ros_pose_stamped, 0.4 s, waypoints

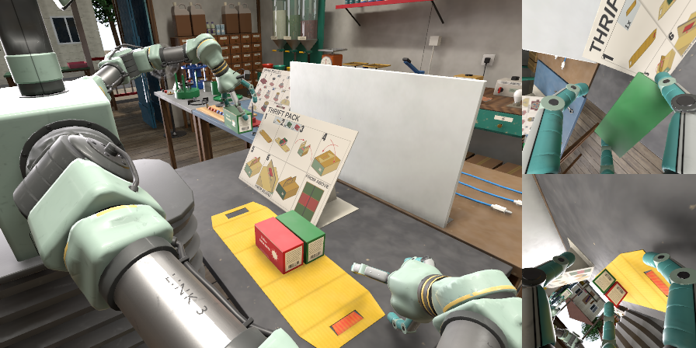R 484 -350 76, 32 71 -63, -92 7 -39, 108, tips 0 -62 146, 54 31 146, -53 31 146. L 586 390 266, 51 -2 -86, -46 -85 -26, 118, tips 0 79 146, 37 -21 151, -66 -44 146. Base. Camera 71 -599 532, 45 78 -44, 85 -52 -4
right_pose: {position: {x: 0.4835, y: -0.3502, z: 0.0762}, orientation: {x: -0.668, y: 0.608, z: 0.131, w: 0.408}}
right_gripper: {position: 0.1080}
right_thumb: {thumb_x: 0.0000, thumb_y: -0.0622, thumb_z: 0.1465}
right_index: {index_x: 0.0538, index_y: 0.0311, index_z: 0.1465}
right_middle: {middle_x: -0.0534, middle_y: 0.0310, middle_z: 0.1464}
left_pose: {position: {x: 0.5863, y: 0.3897, z: 0.2660}, orientation: {x: -0.926, y: 0.267, z: -0.259, w: 0.065}}
left_gripper: {position: 0.1181}
left_thumb: {thumb_x: 0.0000, thumb_y: 0.0790, thumb_z: 0.1463}
left_index: {index_x: 0.0374, index_y: -0.0212, index_z: 0.1512}
left_middle: {middle_x: -0.0657, middle_y: -0.0441, middle_z: 0.1460}
base: {forward: 0.0000, left: 0.0000, turn_left: 0.000}

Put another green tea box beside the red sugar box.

right_pose: {position: {x: 0.4837, y: -0.3502, z: 0.0762}, orientation: {x: -0.668, y: 0.608, z: 0.131, w: 0.408}}
right_gripper: {position: 0.1081}
right_thumb: {thumb_x: 0.0000, thumb_y: -0.0624, thumb_z: 0.1465}
right_index: {index_x: 0.0536, index_y: 0.0308, index_z: 0.1463}
right_middle: {middle_x: -0.0537, middle_y: 0.0311, middle_z: 0.1463}
left_pose: {position: {x: 0.5345, y: 0.2795, z: 0.2657}, orientation: {x: -0.928, y: 0.263, z: -0.256, w: 0.063}}
left_gripper: {position: 0.1036}
left_thumb: {thumb_x: 0.0020, thumb_y: 0.0560, thumb_z: 0.1513}
left_index: {index_x: 0.0372, index_y: -0.0214, index_z: 0.1508}
left_middle: {middle_x: -0.0462, middle_y: -0.0130, middle_z: 0.1509}
base: {forward: 0.0001, left: 0.0001, turn_left: 0.000}
